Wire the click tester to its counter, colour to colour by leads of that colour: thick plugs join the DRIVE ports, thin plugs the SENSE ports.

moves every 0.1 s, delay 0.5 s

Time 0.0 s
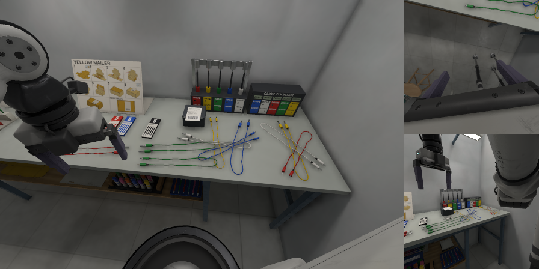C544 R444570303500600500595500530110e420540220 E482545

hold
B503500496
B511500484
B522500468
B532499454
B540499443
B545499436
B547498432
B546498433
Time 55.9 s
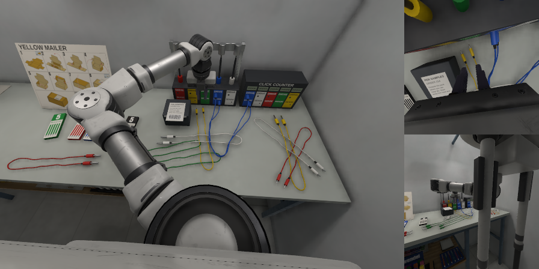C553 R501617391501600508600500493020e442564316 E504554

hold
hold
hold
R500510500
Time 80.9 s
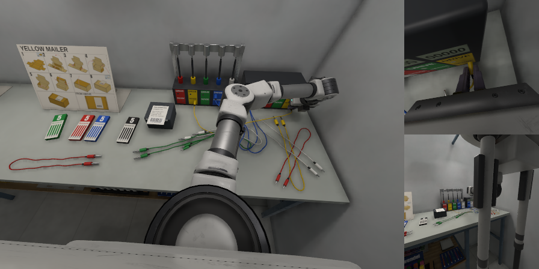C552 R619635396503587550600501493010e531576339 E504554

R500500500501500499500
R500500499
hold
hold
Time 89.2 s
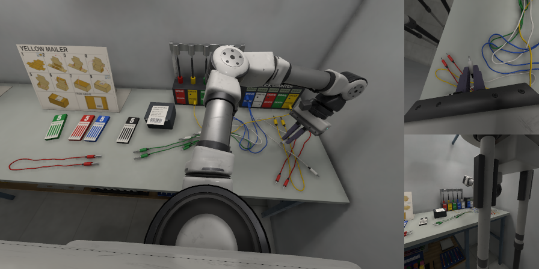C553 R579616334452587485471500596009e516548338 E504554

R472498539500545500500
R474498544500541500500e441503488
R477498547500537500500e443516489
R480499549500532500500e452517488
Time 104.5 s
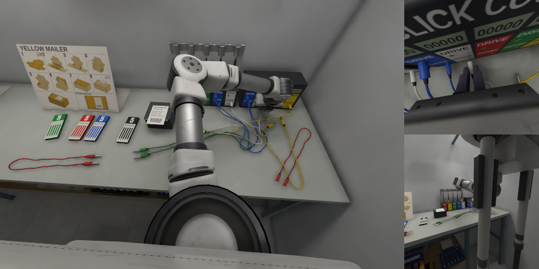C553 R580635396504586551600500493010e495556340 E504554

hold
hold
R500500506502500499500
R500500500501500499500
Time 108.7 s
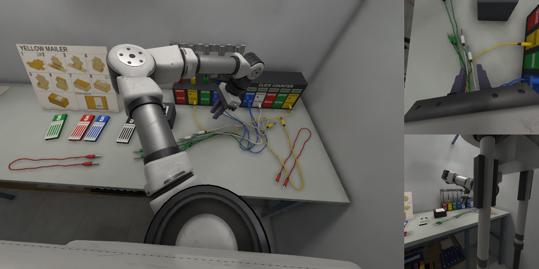C553 R516617365452587488475500597024e466546329 E504554

hold
hold
hold
R506508501500501500489
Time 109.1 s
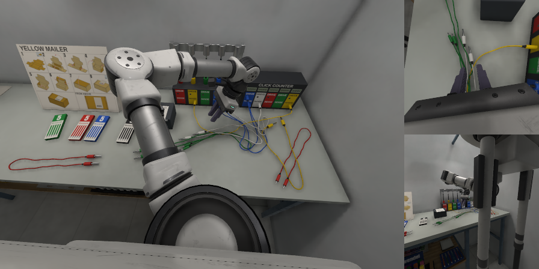C553 R515619364452587487474500597024e466546329 E504554

R511516502500502500500
R515521503500502500500
R516522503500502500500
R516524503500503500500
R513524503
R508524501500501500500
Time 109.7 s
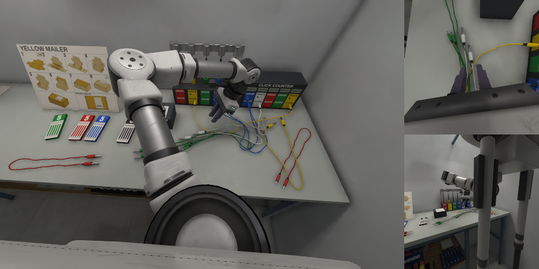C553 R518624365452587488476500597024e468549331 E504554

R503523500
R501519500
R500514500
R500507500
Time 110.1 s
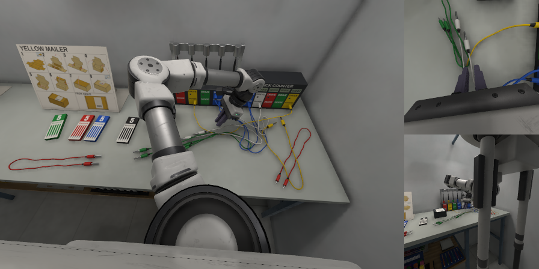C553 R523633366451586489479500598013e474555335 E504554

hold
R500501500
R500501500500500499487
hold
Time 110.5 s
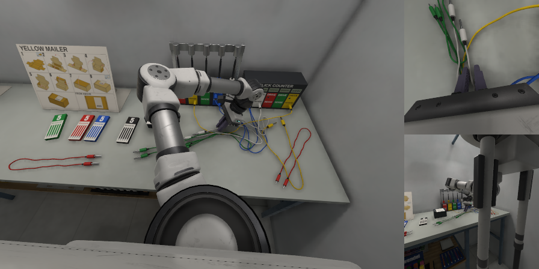C553 R524641366451586490479500598013e475560336 E504554

hold
hold
hold
hold
hold
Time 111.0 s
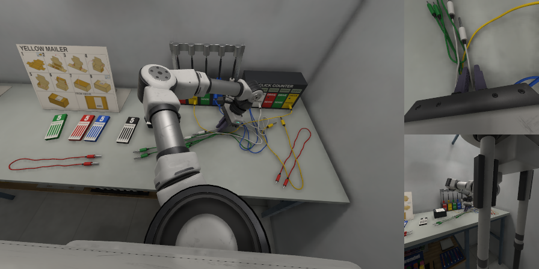C553 R524641366451587490479500598013e475560336 E504554

hold
R501493500499503500500
R503487501500506500500
R506489503500511500500
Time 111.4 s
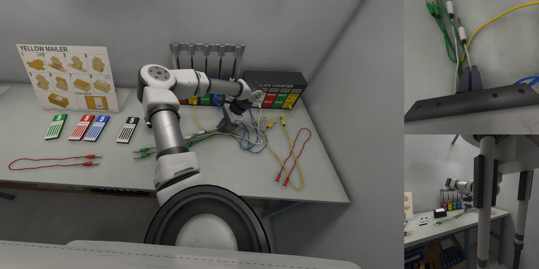C553 R524641366451587490479500598003e475560336 E504554

R508496505500516500500
R509499506500519500500
R509500505500519500500
R510500505500519500500
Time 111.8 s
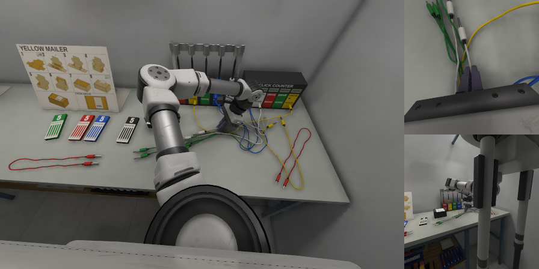C553 R525639366451587492483500599003e475558336 E504554

R510502505501518500500
R507507504501512500500
R503511502500505500510
R501508501499501500509
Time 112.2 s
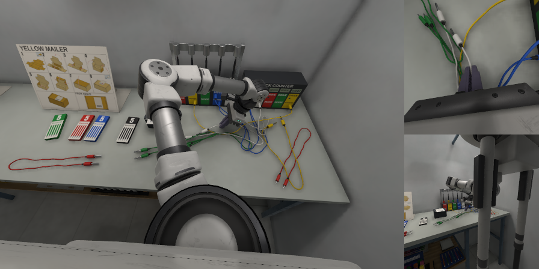C553 R528638368450587503506500600003e477556336 E504554

R500503500
hold
hold
hold
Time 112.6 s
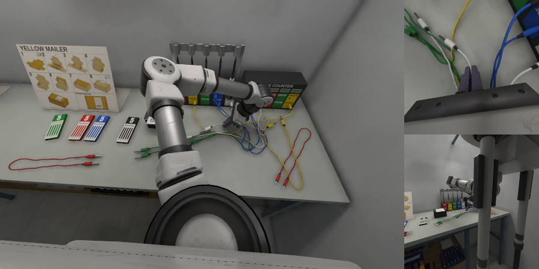C553 R531640370452586514527500596003e479556337 E504554

R500499500
R500491500
R498482501501500500512
R487478503501499500500
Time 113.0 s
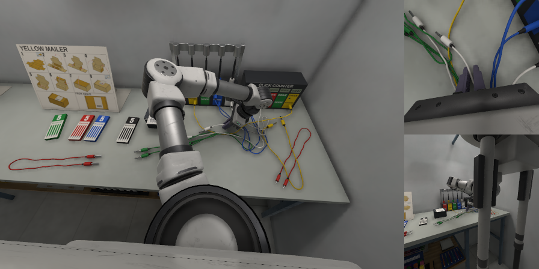C553 R532641370452586513528501596012e479556337 E504554

R476478505500497500500
R467485506499496500500
R465493507500496500500
R472498506500497500500
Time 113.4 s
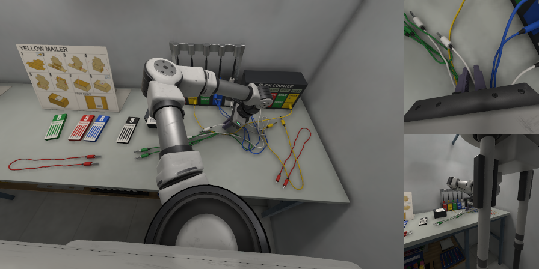C553 R531637370452586514528500596012e478554336 E504554

R482499505e487501494
R491499503500499500500
R496499501
hold
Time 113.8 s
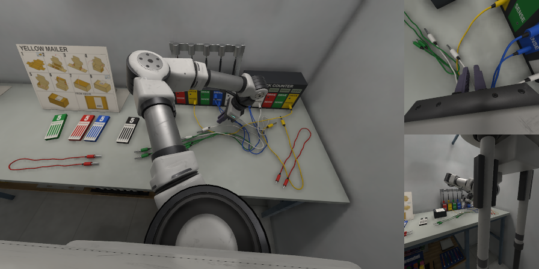C553 R518631373451587511523500597012e469549331 E504554

hold
hold
hold
hold
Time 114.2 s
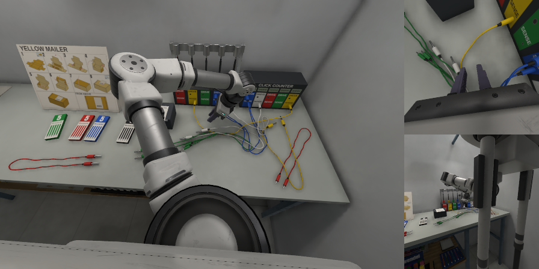C553 R513630374451587510521500598024e465549330 E504554

R497501494500495497497
R494502488499490494500
R493502485499487492500
R494502484499486491500
R494503484499486490500
R494505485500487491500
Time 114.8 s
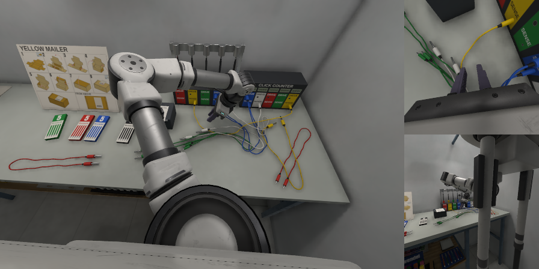C553 R513630373452587509518500598024e464549329 E504554

R495512490500491494500
R498519495500496497500
R500519499
R501514500
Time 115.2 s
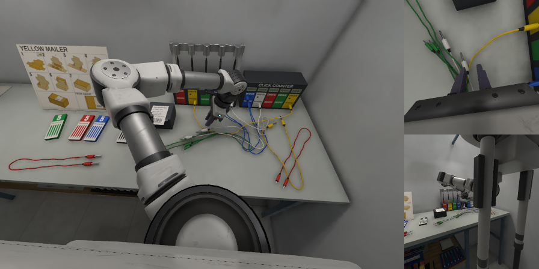C553 R510632367464593499498500600024e455551324 E504554

R500508500
hold
hold
R500499500500500500479
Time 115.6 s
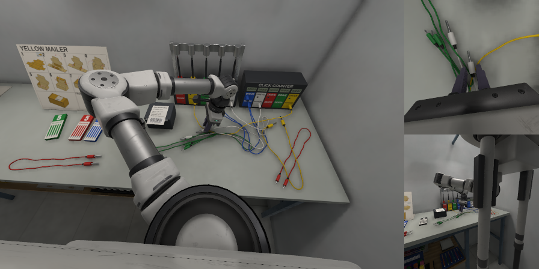C553 R508638364469595497490500599021e451555322 E504554

hold
R500500500
hold
hold
hold
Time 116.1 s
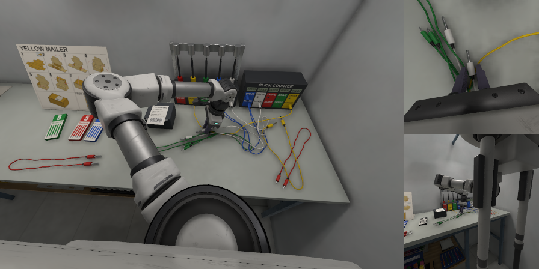C553 R508640364469595497490500599021e451556323 E504554

hold
hold
R500490500
R500477500
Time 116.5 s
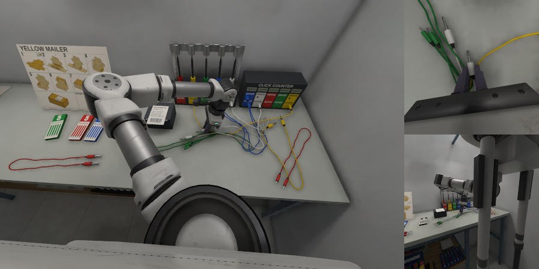C553 R508640364469595497490500599014e451556323 E504554

R500464500
R502457501500502500500
R510456505500509502500
R520460508500517503500
R530474511500524503500
R536488513501529504500
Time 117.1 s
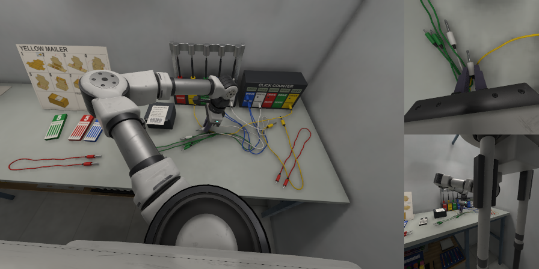C553 R508633364469595497490500599014e451551321 E504554

R539497515501532504500
R539500515502532504500
R539500514502532503500
R540500514503532503500
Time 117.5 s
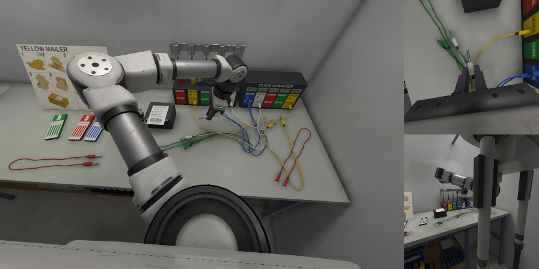C553 R515615366467594503508500600014e457543322 E504554

R541500514503531502500
R541500513503531502500
R541500513504532502500
R541500514504532501500
